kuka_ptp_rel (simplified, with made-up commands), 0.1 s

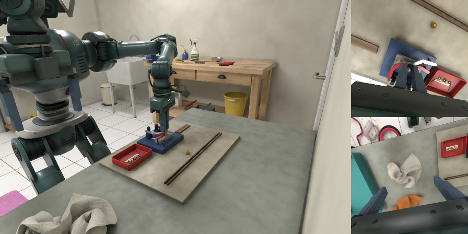R joints 116 48 -101 93 -73 97 -135, 476 -250 266, 0 0 -100, 0 100 0, 110. L joints 95 33 -104 96 -87 78 73, 473 132 86, 0 0 -100, 18 -98 0, 12. Torso joints 384. Base. Camera 922 -445 413, -53 77 -37, 83 56 -3

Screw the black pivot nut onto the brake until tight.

R: PTP_REL {A1 0.05, A2 -0.04, A3 0.03, A4 -0.06, A5 0.04, A6 0.08, A7 -0.01}
L: PTP_REL {A1 0.33, A2 -0.02, A3 -0.34, A4 0.03, A5 0.28, A6 -0.23, A7 -11.97}
L: GRIP(7.3)
